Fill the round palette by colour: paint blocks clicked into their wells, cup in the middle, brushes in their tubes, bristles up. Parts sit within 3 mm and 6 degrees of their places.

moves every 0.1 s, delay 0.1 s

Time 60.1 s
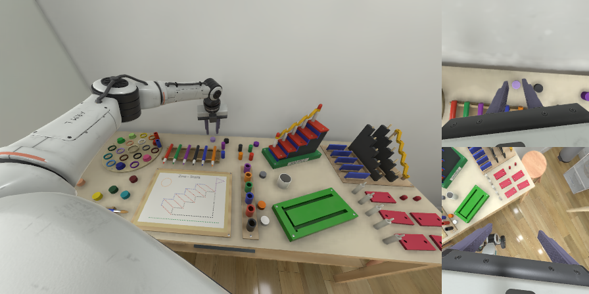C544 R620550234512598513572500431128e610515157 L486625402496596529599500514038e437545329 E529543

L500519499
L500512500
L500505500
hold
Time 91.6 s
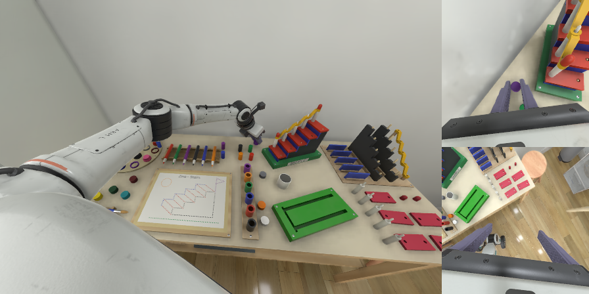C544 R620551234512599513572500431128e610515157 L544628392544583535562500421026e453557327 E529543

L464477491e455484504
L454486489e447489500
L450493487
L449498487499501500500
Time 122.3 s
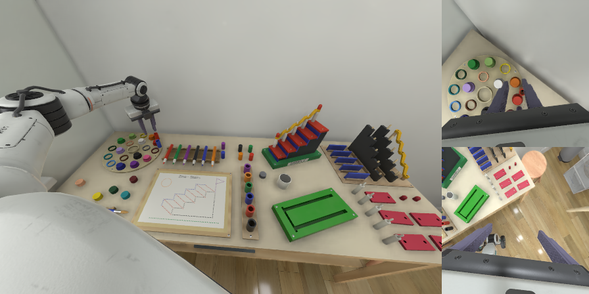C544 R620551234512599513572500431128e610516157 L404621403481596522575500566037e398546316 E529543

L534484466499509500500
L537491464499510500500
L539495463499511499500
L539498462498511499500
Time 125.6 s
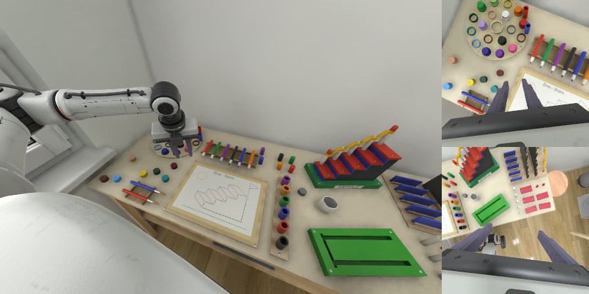C544 R620551234512598513572500431128e610516157 L461609347495597525598500520037e392543311 E529543

hold
L495503498
L489506496
L481510493501500500500
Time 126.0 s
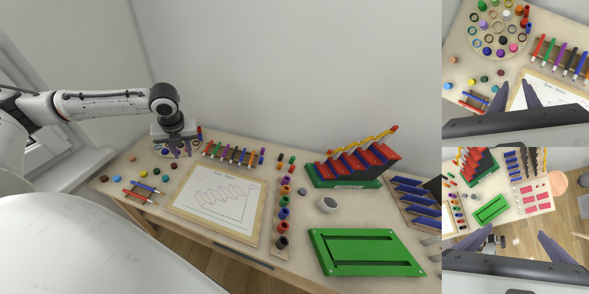C544 R620551234512599513572500431128e610516157 L459610347495597525598500520037e391543310 E529543

L475513490
L470515488502500501500
L469516488
L472515489501500500500
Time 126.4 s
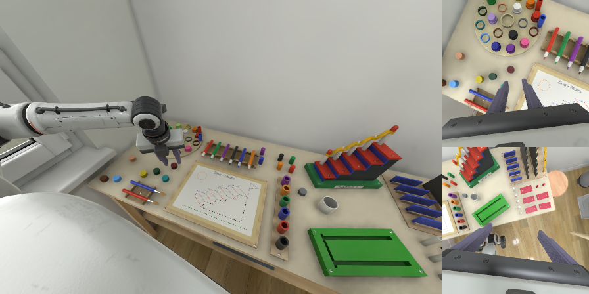C544 R620551234512599513572500431128e610516157 L448616342495596528598500520037e382544301 E529543

L477512491501499500500
L484508493
L491505496
hold
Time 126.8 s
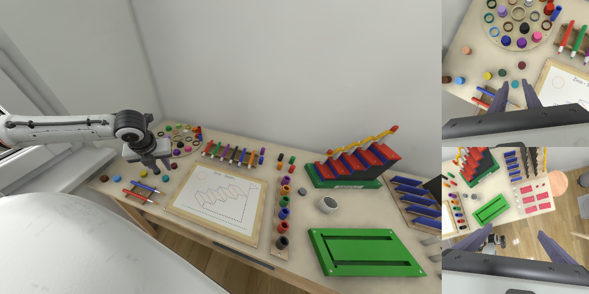C544 R620551234512599513572500431128e610516157 L439621339494596529598500520037e375544291 E529543

L499500500
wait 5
L501500500
hold
hold
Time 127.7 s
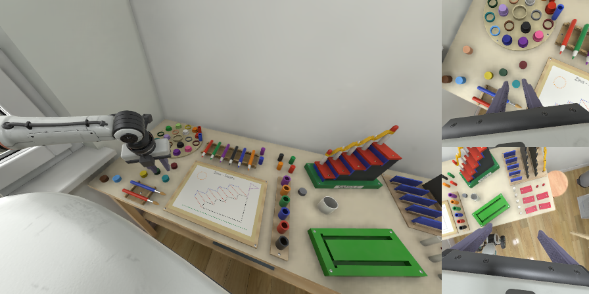C544 R620551234512599513572500431128e610516157 L439621339494596528598500521037e374544291 E529543

hold
L500509500
L500519500
L500523500
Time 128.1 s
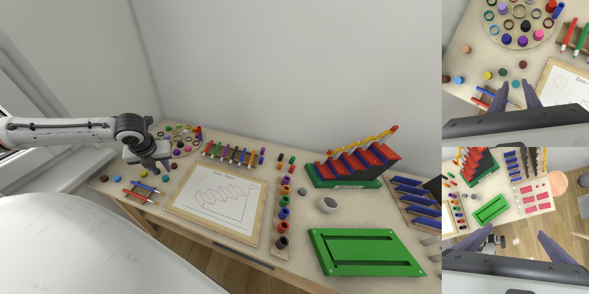C544 R620551234512598513572500431128e610516157 L439624339494596528598500521037e375544291 E529543

L500523500
L500519500
L500512500
L500506500
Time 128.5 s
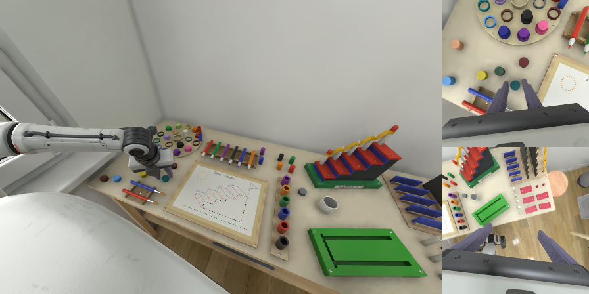C544 R620551234512599513572500431128e610516157 L439633338494596528598500521037e376545293 E529543

hold
hold
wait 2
L500500500500501500462
hold
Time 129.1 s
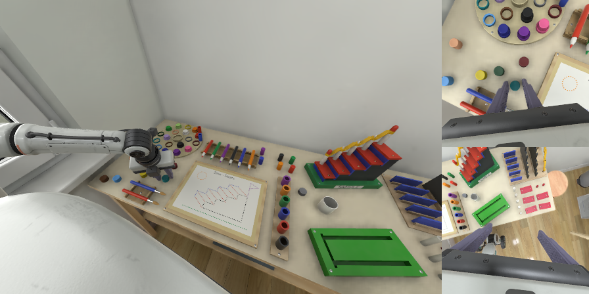C544 R620551234512599513572500431128e610516157 L439634339494596528598500520037e376545294 E529543

hold
hold
hold
hold
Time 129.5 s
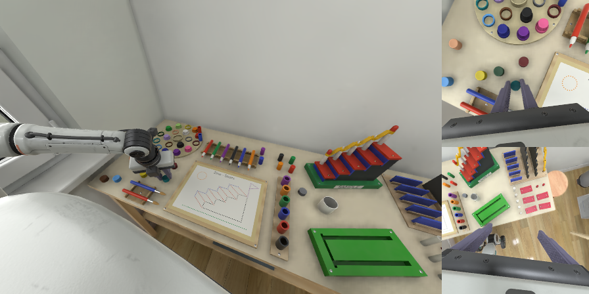C544 R620551234512599513572500431128e610516157 L439634339494596529598500520026e376545294 E529543

L500495500
L500488500
L498479504
L496470509
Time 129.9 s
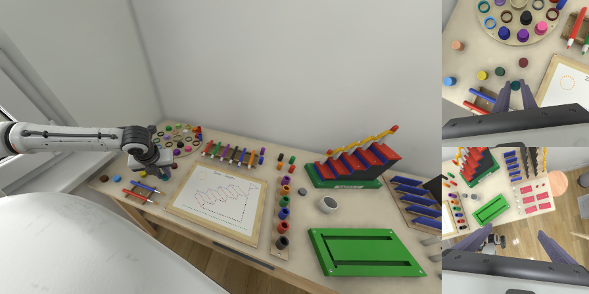C544 R620551234512599513572500431128e610516157 L439630339495596529598500520025e376545293 E529543

L491469520
L484476534
L480486543
L479494546
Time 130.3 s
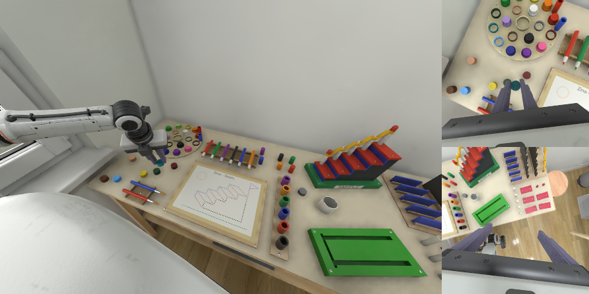C544 R620551234512598513572500431128e610516157 L433618350495596528598500520025e374543291 E529543

L478497547
L477499547
L478500547
L478500547
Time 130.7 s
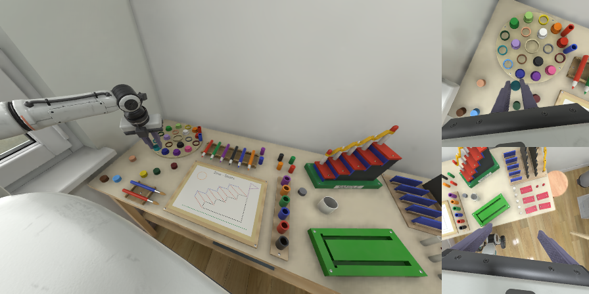C544 R620551234512598513572500431128e610516157 L424617371495596528598500520025e377544295 E529543

L477502547e515500520
L478505547e517499522
L480510542502499501500
L484516532
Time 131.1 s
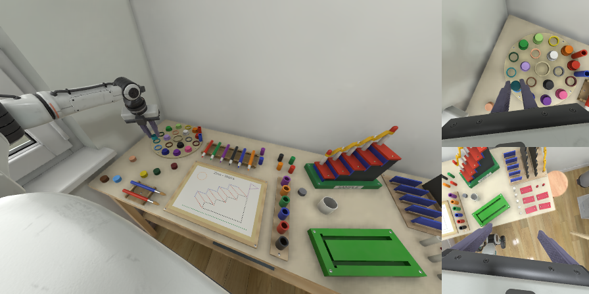C544 R620551234512598513572500431128e610516157 L414619391495596528598499520025e384544304 E529543

L490518520501500501500
L496514509
L499509503
hold
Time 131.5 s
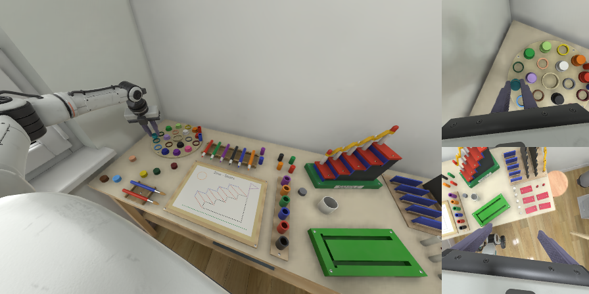C544 R620551234512598513572500431128e610516157 L410625399494596529598500520025e390546310 E529543

hold
hold
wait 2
L500506499
L500513499
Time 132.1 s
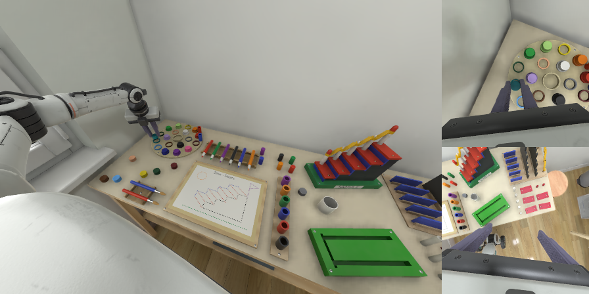C544 R620551234512599513572500431128e610516157 L410626399494596529598500520025e390547310 E529543

L500515500
L500515500
L500519499
L500524498
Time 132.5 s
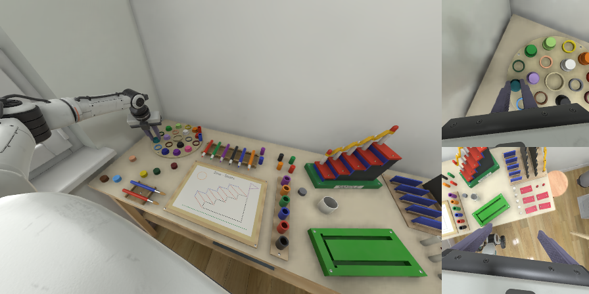C544 R620551234512598513572500431128e610516157 L410632399494595529598500520025e391548311 E529543

L500526497
L500523497
L500511498
L500500499
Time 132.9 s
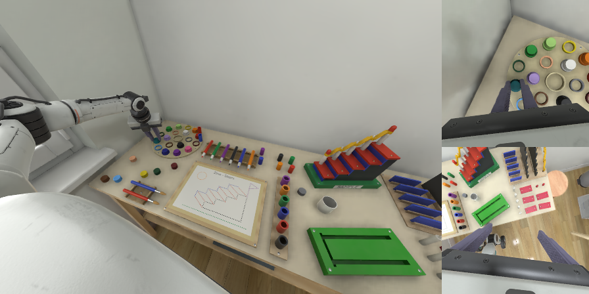C544 R620551234512598513572501431128e610516158 L410632400494595531598500521025e390549311 E529543

L500498499
hold
hold
hold
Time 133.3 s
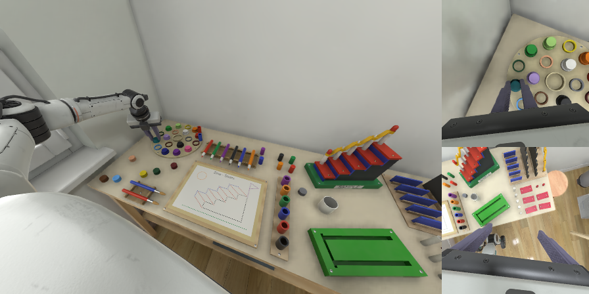C544 R620551234512599512572500431128e610515157 L410632399494595529598500520025e391549310 E529543

L501499499
L501500499
L500501499
hold
hold
L500501499499500500512
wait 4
